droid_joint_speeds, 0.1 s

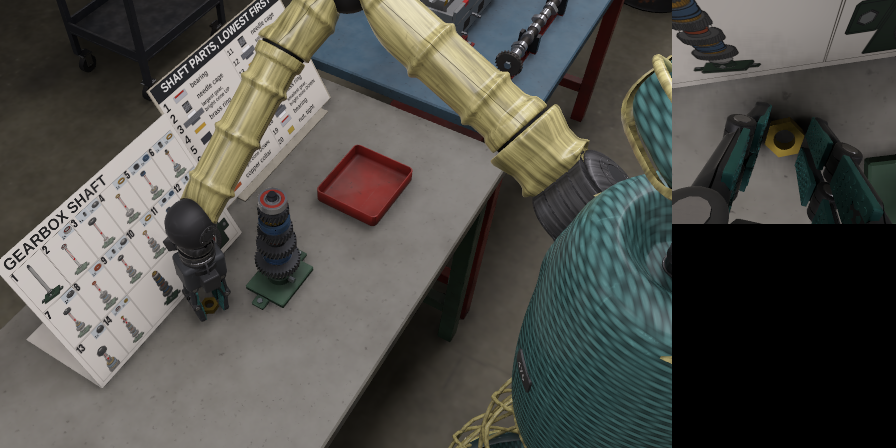R joints 125 43 30 109 107 51 108, 698 -308 22, 0 1 -100, -88 -48 -1, 35. Torso joints 581. Base. Camera 526 509 1223, -6 -63 -77, -100 9 0

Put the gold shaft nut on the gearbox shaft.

[0.00, 0.00, 0.00, 0.00, 0.00, 0.00, 0.00, 0.88, 0.000, 0.000, 0.000, 0.00]
